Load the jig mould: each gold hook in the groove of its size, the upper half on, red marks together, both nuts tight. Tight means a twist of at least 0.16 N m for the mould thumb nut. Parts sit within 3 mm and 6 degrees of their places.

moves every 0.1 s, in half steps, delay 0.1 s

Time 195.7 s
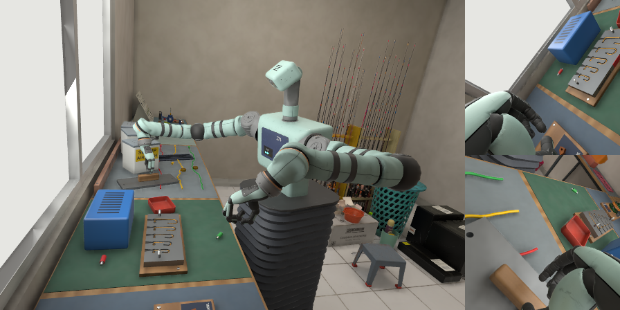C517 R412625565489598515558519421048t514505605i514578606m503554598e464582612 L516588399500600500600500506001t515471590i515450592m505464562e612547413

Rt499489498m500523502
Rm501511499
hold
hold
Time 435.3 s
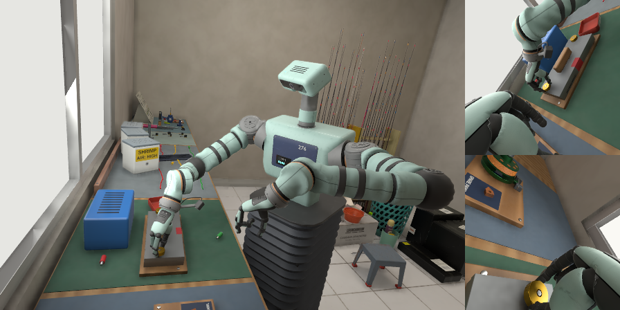C517 R465629421500600500462500408011t506524603i514557605m505537553e473598516 L524598409500600500599500487027t513488605i513434605m505464562e620550397

hold
R498496504500504500500
R497496505500506500500t516537480
hold
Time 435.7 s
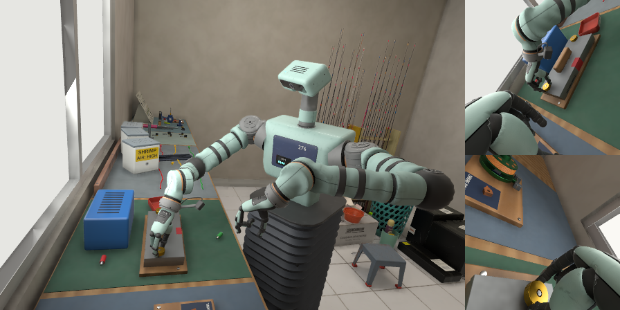C517 R465629421500600500460500408011t507524603i515557606m505537553e474598516 L524598409500600500599500487027t513488605i513434605m505464562e620550397

R498496504500504500500
R500496504500500500500
hold
hold
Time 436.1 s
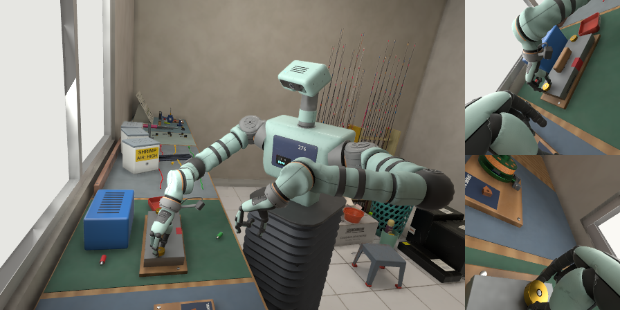C517 R465629421500600500461500408011t507524603i515557606m505537553e474598516 L524598409500600500599500487027t513488605i513434605m505464562e620550397

Rt517537479i507461478
hold
Rt515533484i505465482
Rt507515496i501484495
Rt500499500i501500500
Ri500501500
Rt500499500i500501500
Rt501498500i500501500
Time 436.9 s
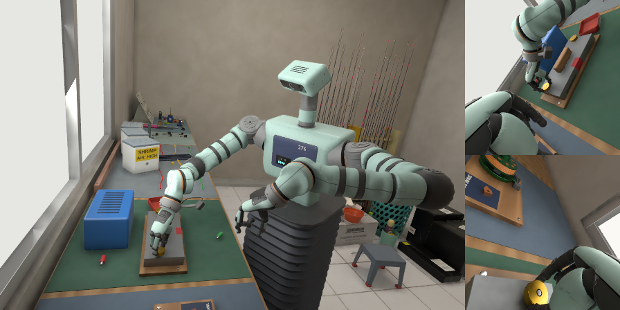C517 R465629421500600500460500408014t506522604i515560606m505537553e474598516 L524598409500600500599500487027t513488605i513434605m505464562e620550397

Rt501495500i500503500
Rt503489500i499509499m500499504
Rt504490500i498511499m500499506
Rt504494501i498506500m500499506
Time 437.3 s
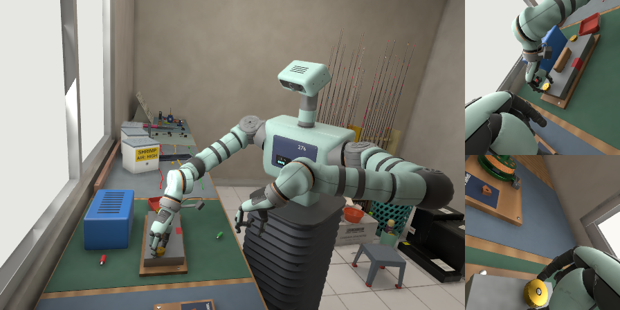C517 R464629421500600500460500409027t509513604i514568605m505536556e474598516 L524598409500600500599500487027t513488605i513434605m505464562e620550397

Rt503498501i499500500m500500505
hold
Rm500500502
Rt501500500
Rm500500501
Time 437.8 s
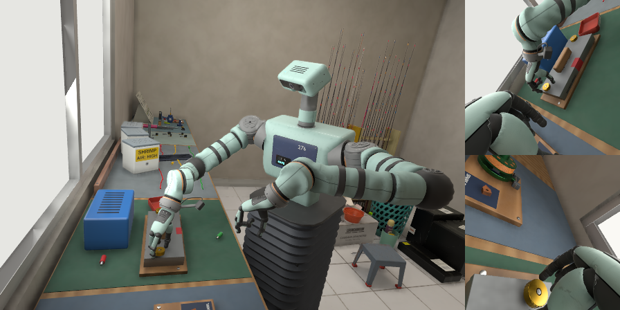C517 R465629421500600500460500409029t512511605i513568605m505536562e474598516 L524598409500600500599500487027t513488605i513434605m505464562e620550397

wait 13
R502496501
hold
hold
R502496501500494500500
R502496501500488500500
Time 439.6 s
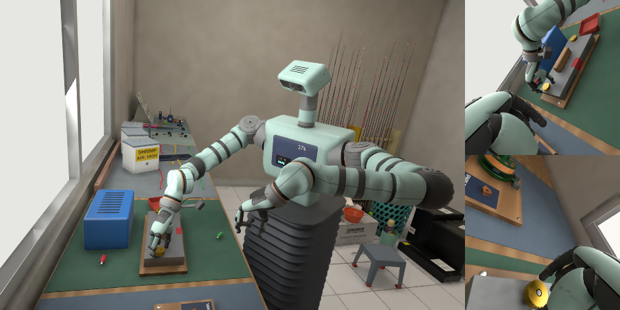C517 R465629421500600500460500408029t512511605i513568605m505536562e474598515 L524598409500600500599500487027t513488605i513434605m505464562e620550397

R499496502498488499500
R501498503498488499500
R501498503500486500500
R501496503500486500500
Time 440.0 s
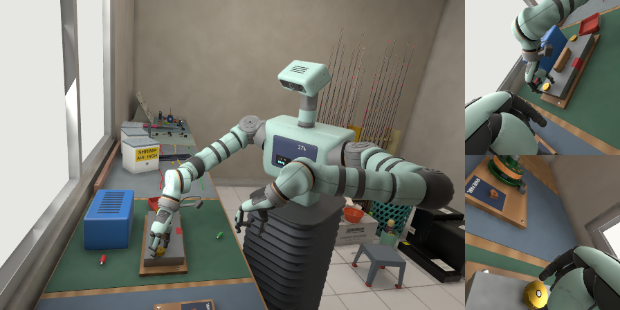C517 R465629421500600500469500405029t512511605i513568605m505536562e473598516 L524598409500600500599500487027t513488605i513434605m505464562e620550397

R499496502500488500500
R501496503500488500500
R501496503500486500500
R501498503500486500500
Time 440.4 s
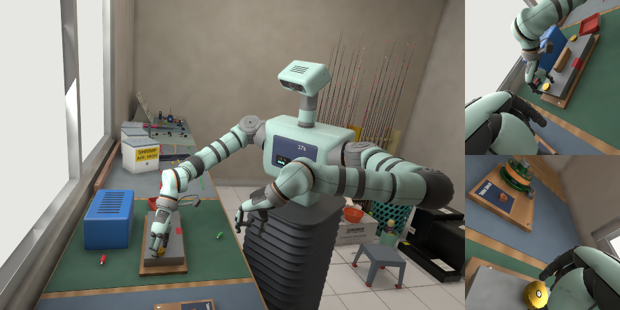C517 R465629421500600500479500402029t512511605i513568605m505536562e472597516 L524598409500600500599500487027t513488605i513434605m505464562e620550397

R501498503500486500500
R501496503500488500500
hold
R501496503500498500500
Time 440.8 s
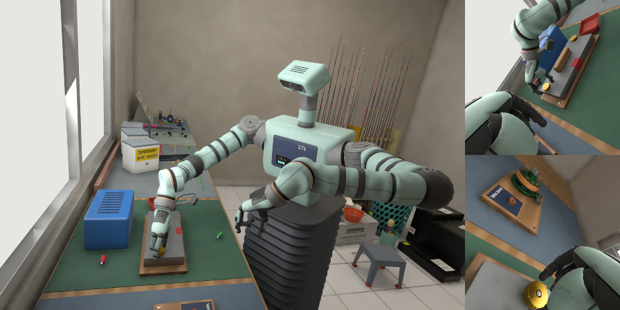C517 R465629421500600500488500401029t512511605i513568605m505536562e472596516 L524598409500600500599500487027t513488605i513434605m505464562e620550397

hold
hold
R501482503
R503464503
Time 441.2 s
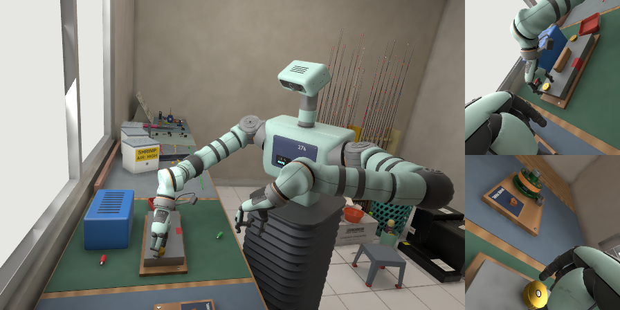C517 R465627421500600500489500401029t512511605i513568605m505536562e471596516 L524598409500600500599500487027t513488605i513434605m505464562e620550397

R511444505
R521426507
R541420512
R559424516
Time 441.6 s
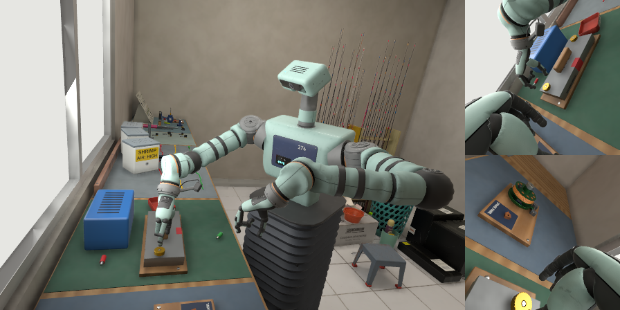C517 R470613422500600500489500401029t512511605i513568605m505536562e469591516 L524598409500600500599500487027t513488605i513434605m505464562e620550397

R558438518
R551450515
R537464511
R521476507
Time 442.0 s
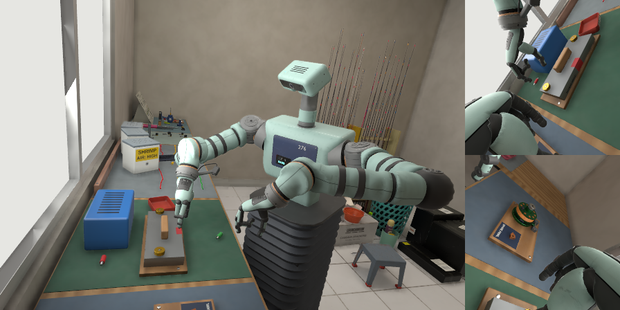C517 R480602425500600500489500401029t512511605i513568605m505536562e467587514 L524598409500600500599500487027t513488605i513434605m505464562e620550397

R509488504
hold
hold
hold
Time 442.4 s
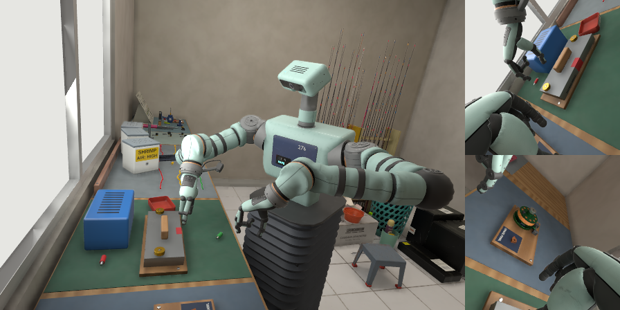C517 R481601425500600501489500401029t512511605i513568605m505536562e467586514 L524598409500600500599500487027t513488605i513434605m505464562e620550397

hold
hold
hold
hold
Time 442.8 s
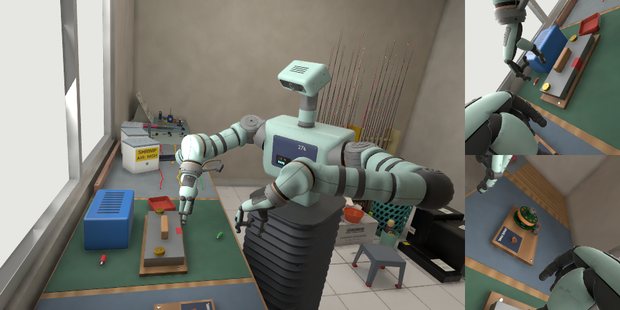C517 R481601425500600501489501401029t512511605i513568605m505536562e467586514 L524598409500600500599500487027t513488605i513434605m505464562e620550397

hold
hold
hold
hold
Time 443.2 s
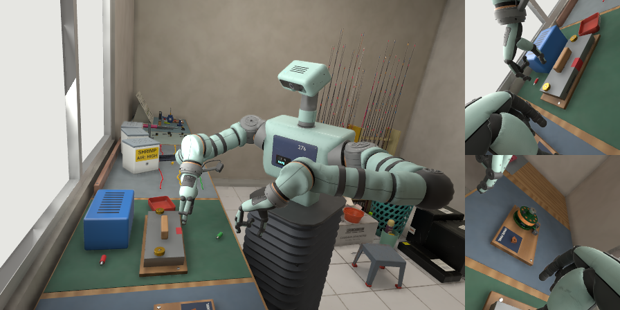C517 R481601425500600501489501401029t512511605i513568605m505536562e467586514 L524598409500600500599500487027t513488605i513434605m505464562e620550397

done
